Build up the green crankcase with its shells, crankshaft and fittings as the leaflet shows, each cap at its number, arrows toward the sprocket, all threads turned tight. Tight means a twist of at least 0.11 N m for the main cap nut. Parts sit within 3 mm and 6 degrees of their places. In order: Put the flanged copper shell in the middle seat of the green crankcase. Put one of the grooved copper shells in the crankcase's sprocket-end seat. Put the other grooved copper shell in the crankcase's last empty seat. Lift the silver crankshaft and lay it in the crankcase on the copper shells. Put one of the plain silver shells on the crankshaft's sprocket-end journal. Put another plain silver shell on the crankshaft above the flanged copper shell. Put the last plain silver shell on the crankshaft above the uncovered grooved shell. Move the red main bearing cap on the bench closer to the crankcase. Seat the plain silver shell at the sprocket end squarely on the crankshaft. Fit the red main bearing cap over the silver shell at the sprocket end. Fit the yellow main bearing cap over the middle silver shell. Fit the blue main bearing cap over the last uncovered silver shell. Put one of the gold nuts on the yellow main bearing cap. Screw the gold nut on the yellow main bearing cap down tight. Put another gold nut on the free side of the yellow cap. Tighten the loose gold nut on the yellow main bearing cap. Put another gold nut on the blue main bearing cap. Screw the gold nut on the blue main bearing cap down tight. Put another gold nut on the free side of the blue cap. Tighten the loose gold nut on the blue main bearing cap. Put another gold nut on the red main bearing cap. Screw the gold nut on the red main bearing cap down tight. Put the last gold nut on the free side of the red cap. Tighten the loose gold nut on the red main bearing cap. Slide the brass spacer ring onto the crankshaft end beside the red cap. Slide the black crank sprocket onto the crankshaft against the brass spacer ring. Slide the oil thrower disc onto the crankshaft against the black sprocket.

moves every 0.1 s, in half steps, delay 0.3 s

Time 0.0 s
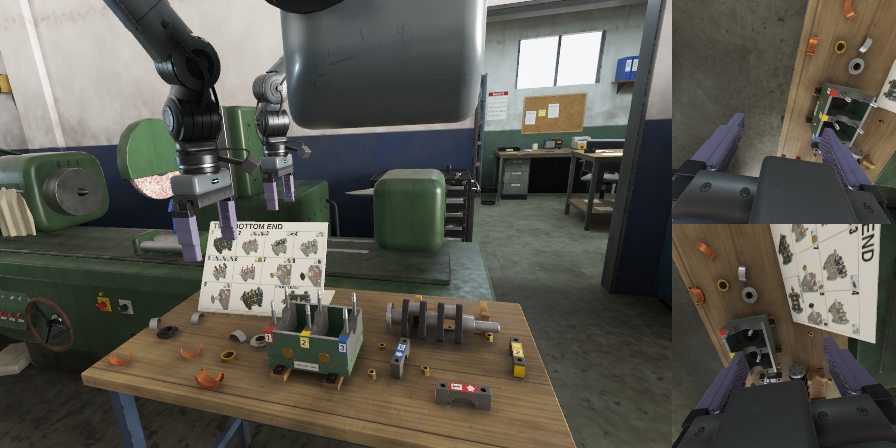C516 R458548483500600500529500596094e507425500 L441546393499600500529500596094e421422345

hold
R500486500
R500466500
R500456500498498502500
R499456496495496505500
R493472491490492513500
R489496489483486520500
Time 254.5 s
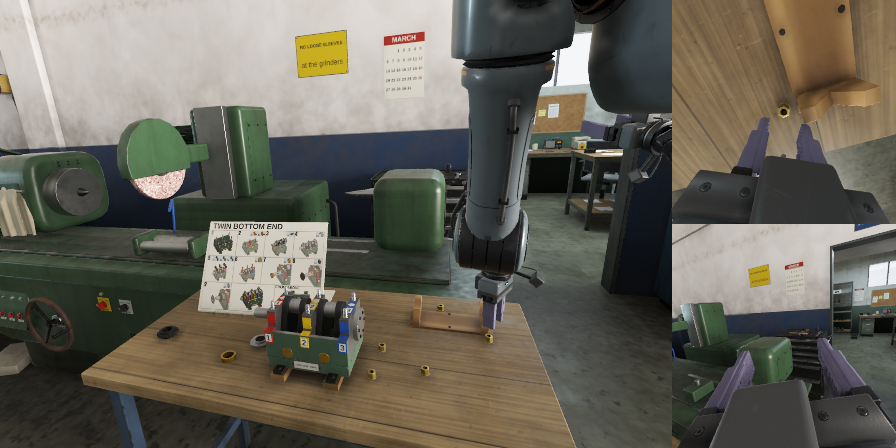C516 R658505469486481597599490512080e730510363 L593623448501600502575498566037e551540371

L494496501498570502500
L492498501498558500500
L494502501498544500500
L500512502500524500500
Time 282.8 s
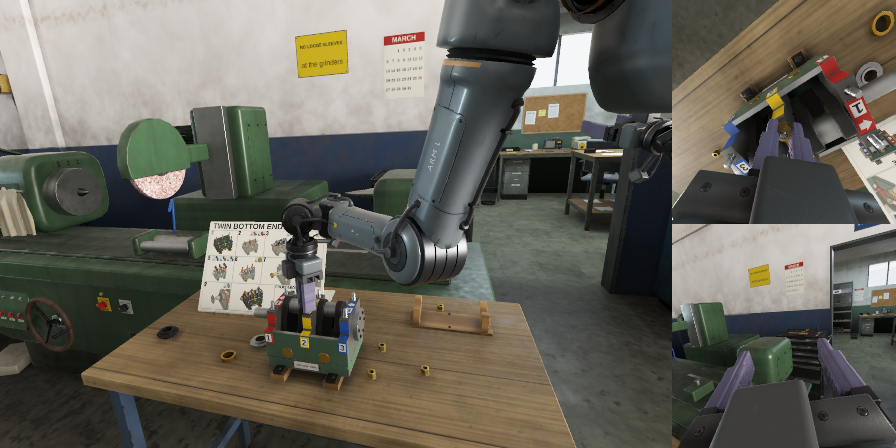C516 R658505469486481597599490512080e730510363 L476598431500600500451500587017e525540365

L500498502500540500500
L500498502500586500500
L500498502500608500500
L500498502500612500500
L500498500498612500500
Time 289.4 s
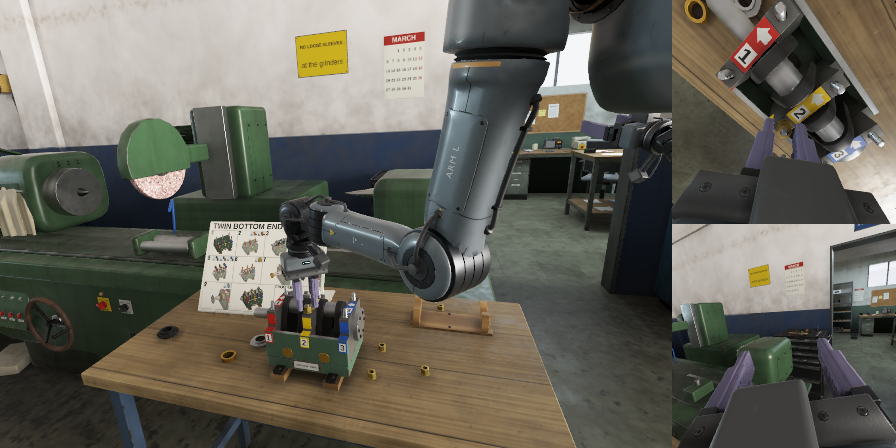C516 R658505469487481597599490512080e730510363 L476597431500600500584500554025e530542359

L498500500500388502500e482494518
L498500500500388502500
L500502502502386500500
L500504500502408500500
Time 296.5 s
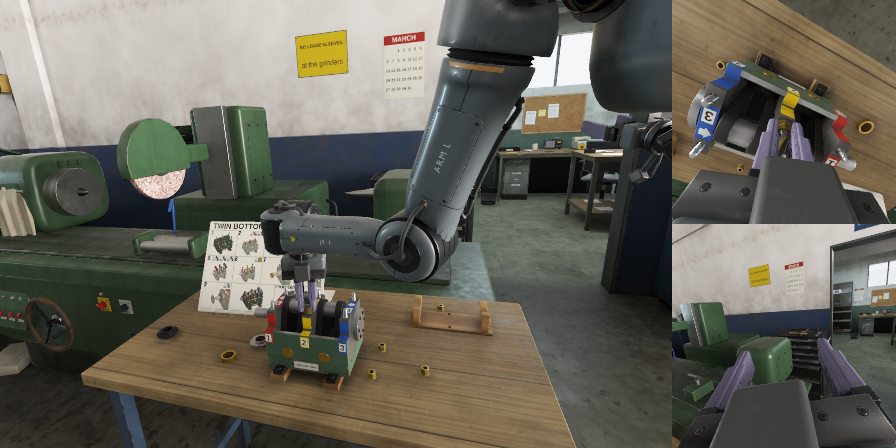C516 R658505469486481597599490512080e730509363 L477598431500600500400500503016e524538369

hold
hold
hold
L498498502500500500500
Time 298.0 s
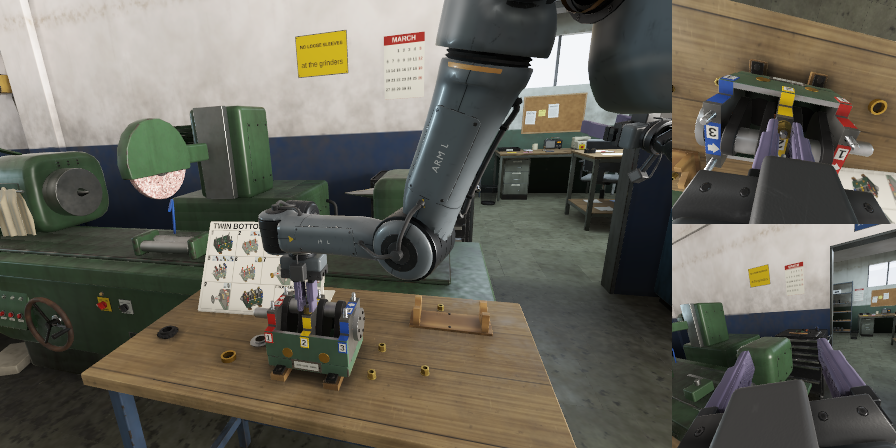C516 R658505469487481597599490512080e730510363 L477598431500600500404500528016e523538369

L498498500500488500500
L500496498500448500500
L500494500502410500500
L500496500502394500500
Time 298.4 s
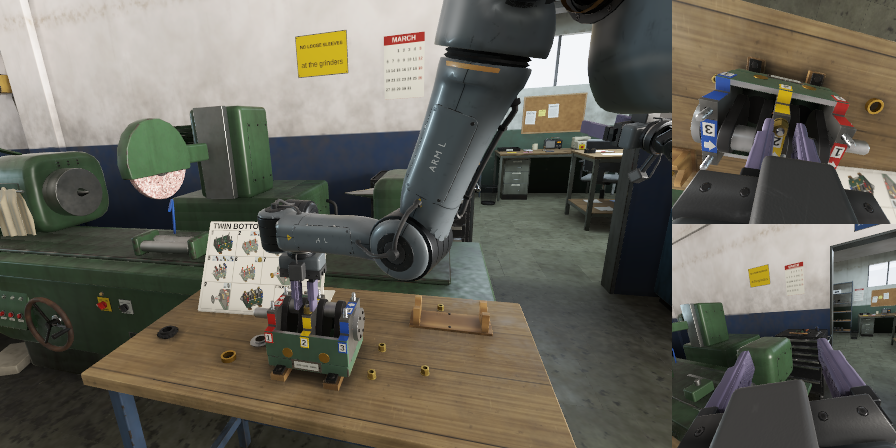C516 R658505469487481597599490512080e730510363 L476598431500600500403500523025e523538369

L500498502500392500500
L500500502500392502500
L500500500502392502500
L500502498502392500500
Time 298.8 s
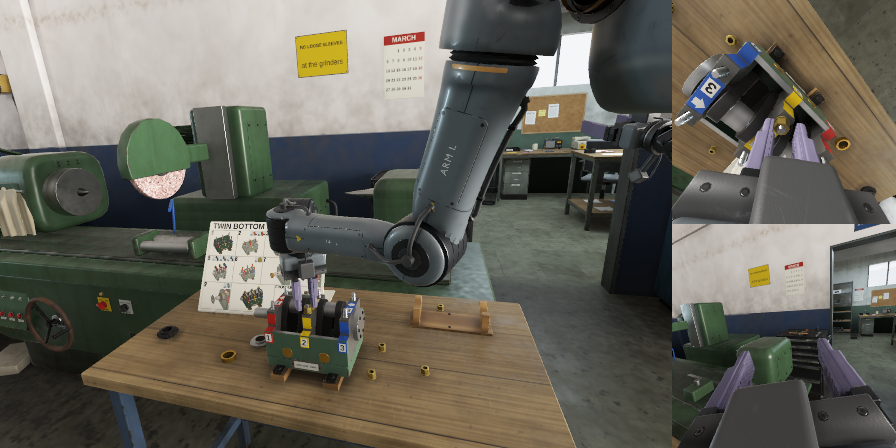C516 R658505469487481597599490512080e730510363 L476597431500600500409500459025e527540367

L500502500502392500500
L500502502502392502500
L500504500500402500500
L500502498500444500500
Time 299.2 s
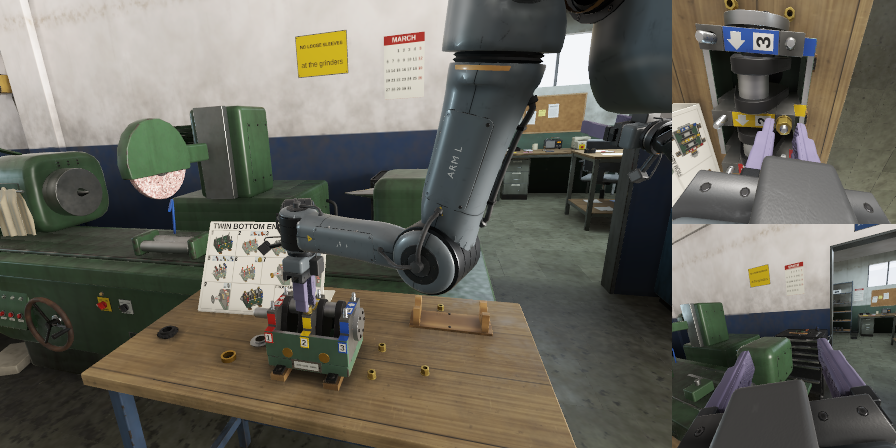C516 R658505469487481597599490512080e730510363 L476597431500600500470500405025e530541363

L500500500
L500500500500498500500
L500500500500500500500
L500500500500500500475
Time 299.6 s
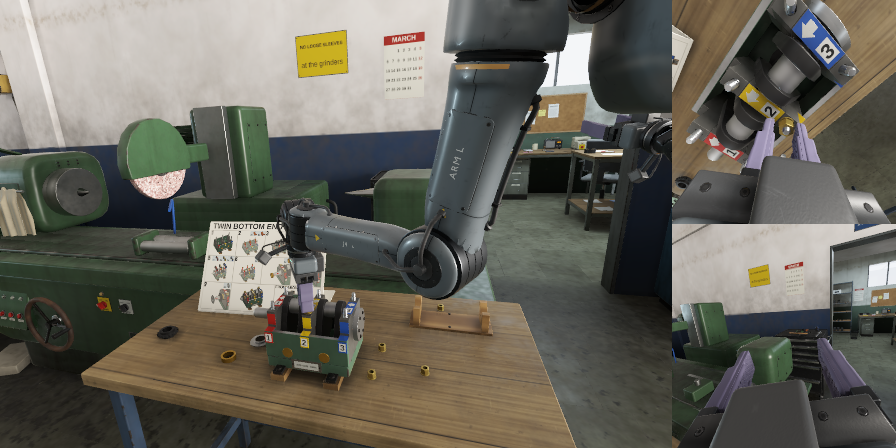C516 R658505469487481597599490512080e730510363 L476598431499600500526500403025e531542361

hold
hold
hold
hold
hold
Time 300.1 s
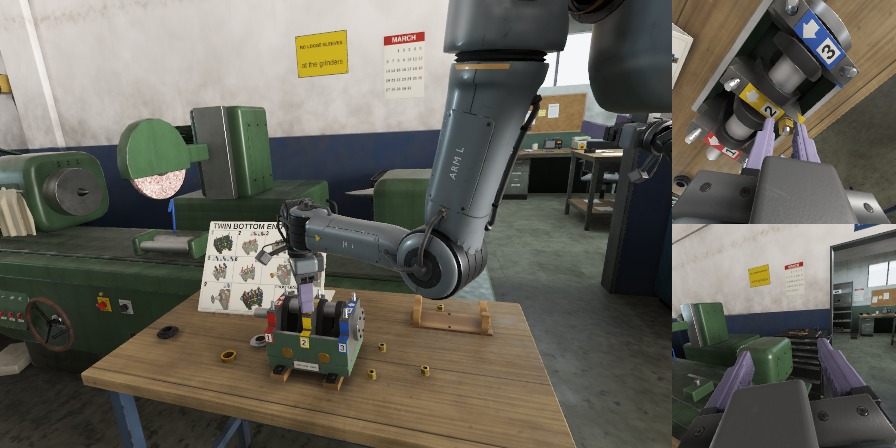C516 R658505469486481597599490512080e730510363 L476598431500600500526500404018e531542361

L499500506502510500500
L499500506502544500500
L501500504500576500500
L501500504500588500500
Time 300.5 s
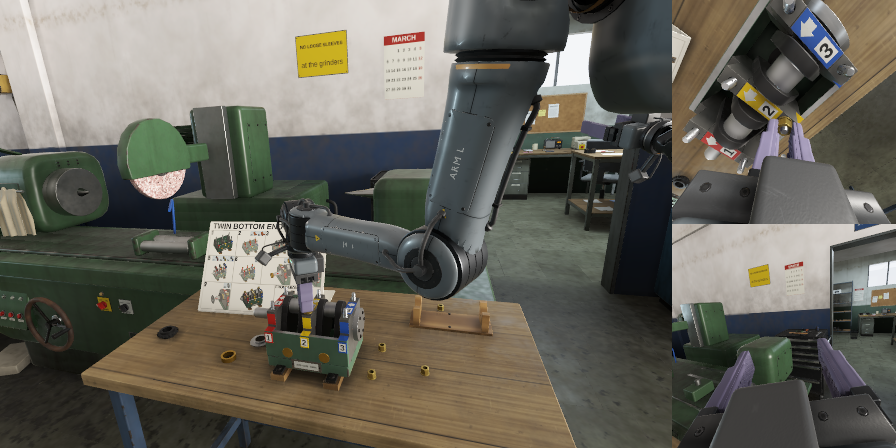C516 R658505469487481597599490512080e730510363 L476598431500600500525500403016e531542361

L502500502500584500500
L502500502500550500500
hold
hold
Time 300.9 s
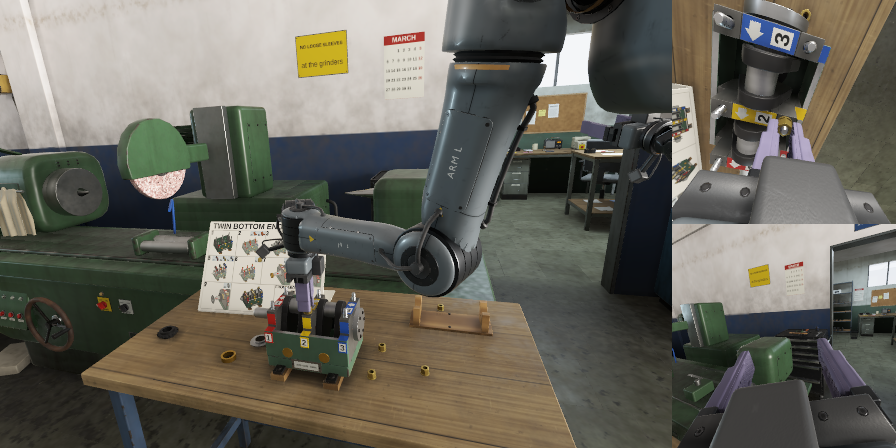C516 R658505469487481597599490512080e730510363 L476598431499600500471500404016e530541362

L502498500500538500500
L502498500498578500500
L502498498498590498500e494496513
L500498498498584498500
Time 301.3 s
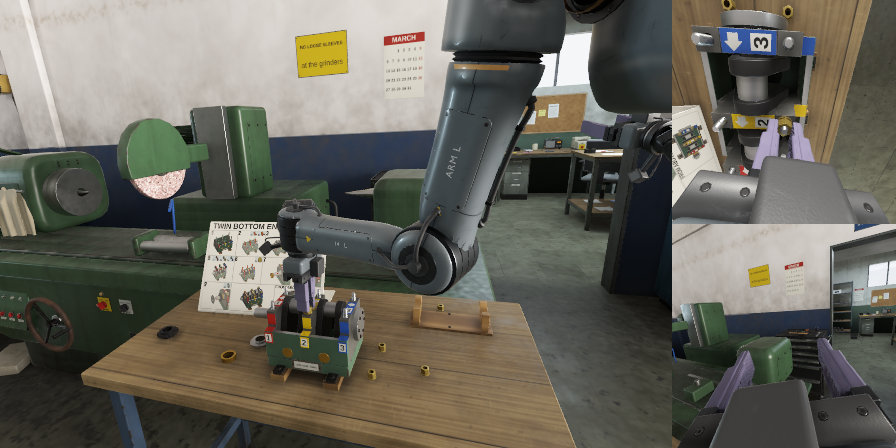C516 R658505469487481597599490512080e730510363 L476598431499600501454500411016e529541363

L501498496498552500500
hold
L499498496498502500500
hold
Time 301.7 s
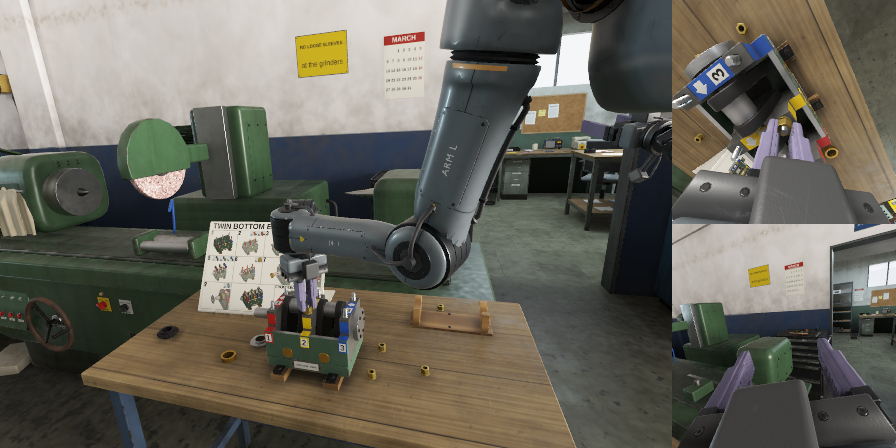C516 R658504469487481597599490512080e730509363 L476598432500600501411500455016e527540365

L499498496498504500500
L499498496498532500500
L499498494498560500500
L499498494498572502500
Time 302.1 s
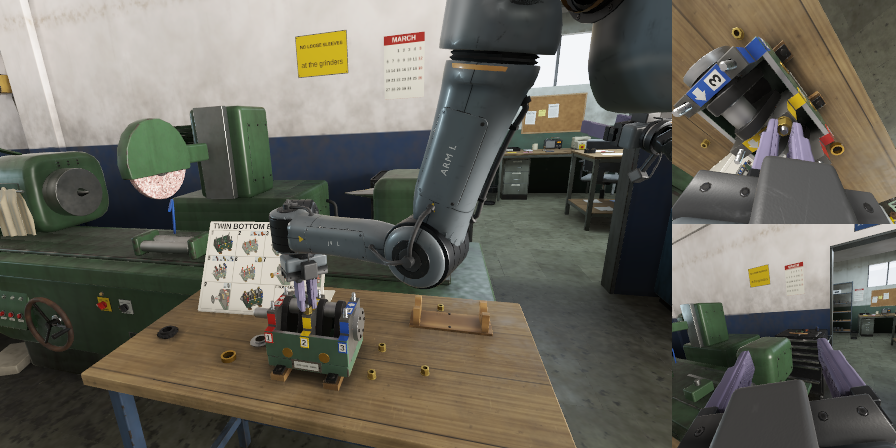C516 R658505469487481597599490512080e730509363 L476598432500600501409500459016e527540366

L497498494498570502500
L497498494496544499500
hold
L495498493498502502500
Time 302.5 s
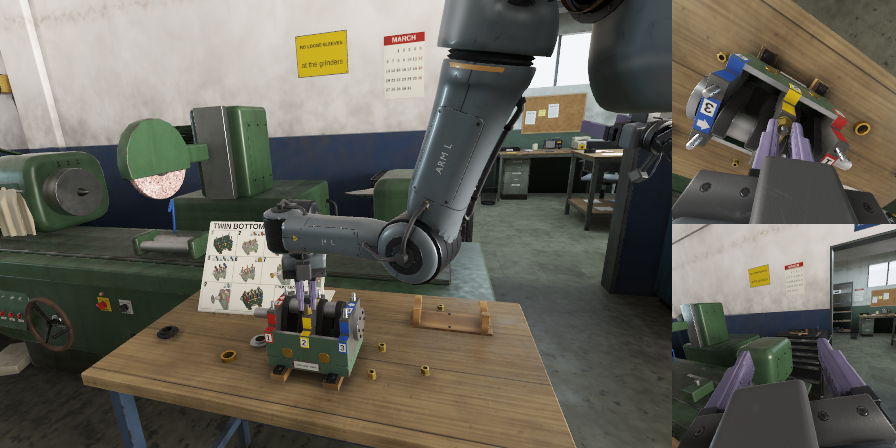C516 R658504470487481597599490512080e730510363 L477598432500600501400500503016e525539367

hold
hold
L498500498500500500500
hold
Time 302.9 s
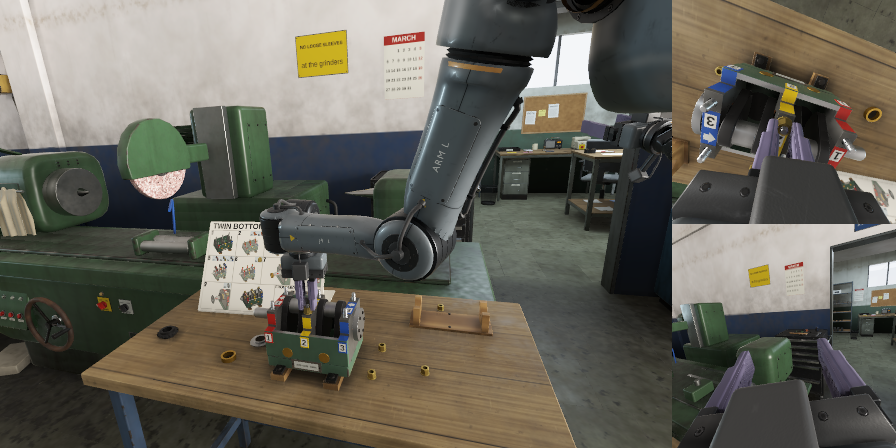C516 R658504470487481597599490512080e730509363 L477598432500600501401500516016e523538369

hold
hold
L500500500500500500500
hold
hold
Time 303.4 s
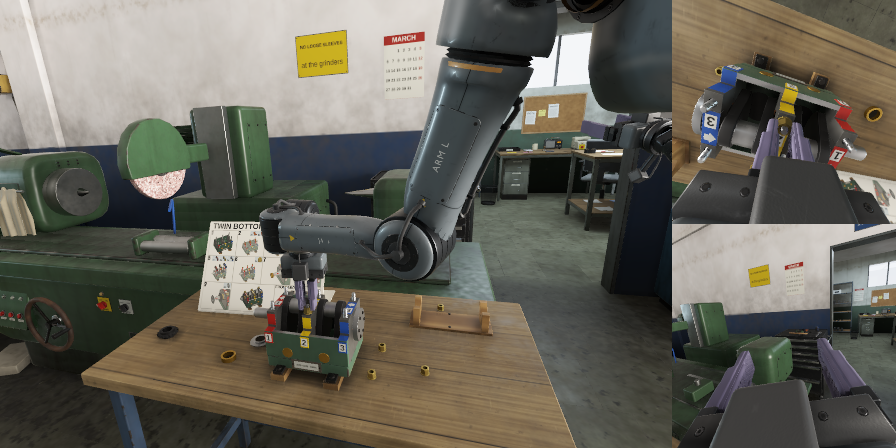C516 R658505469486481597599490512080e730509363 L477598432501600501401501516016e523538369

hold
L500500500500500500510
L498500498500500500509
L495498495498498502500
L495498493
L498498498
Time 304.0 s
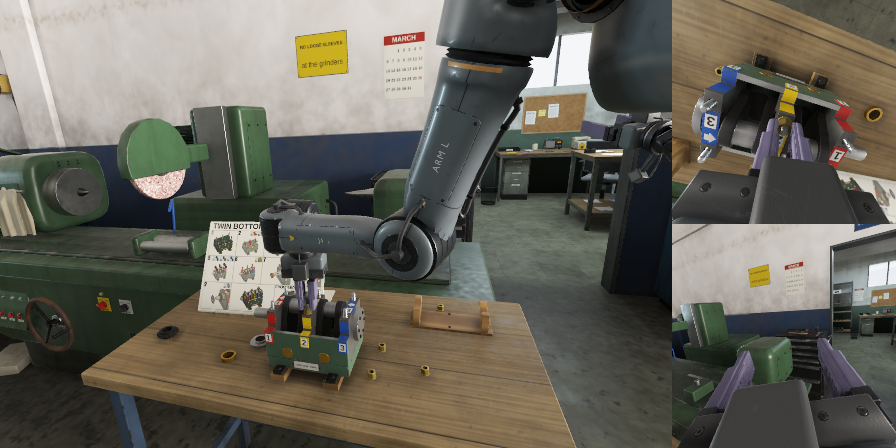C516 R658505469487481597599490512080e730510363 L477598432501600501401501516018e523538369

L500498500500472500500
L500498500500426500500
L500498498500398500500
L500498500500392502500
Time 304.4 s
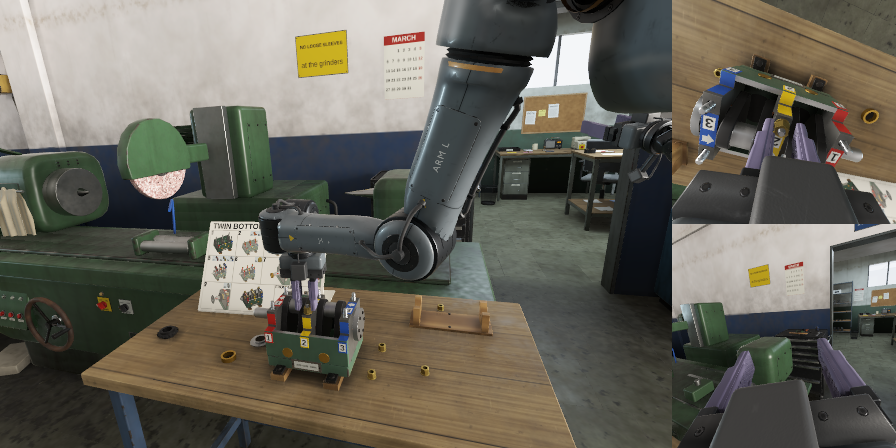C516 R658505469487481597599490512080e730509363 L476597431500600500401500513025e524538369

L500500500500392502500
L500500500502392502500
L500500500502392502500
L500500500502394502500
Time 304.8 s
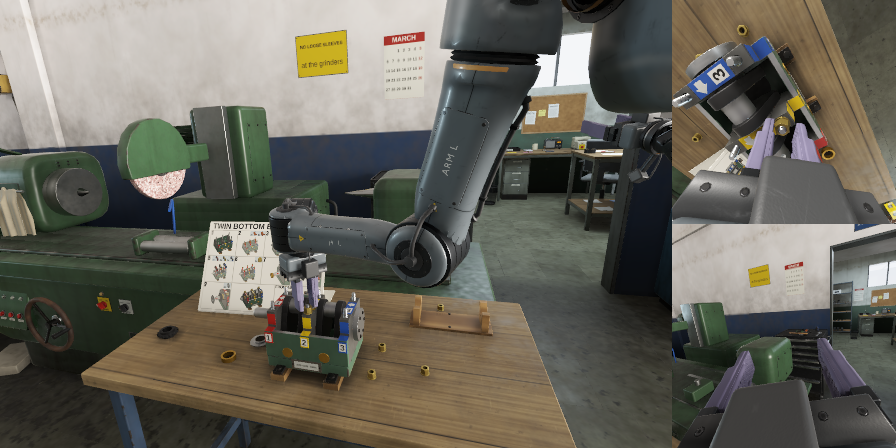C516 R658505469487481597599490512080e730509363 L476597431500600499426500433025e528540365

L500500500502394502500
L500504500500392500500
L500504500500420500500
L500502500500466502500
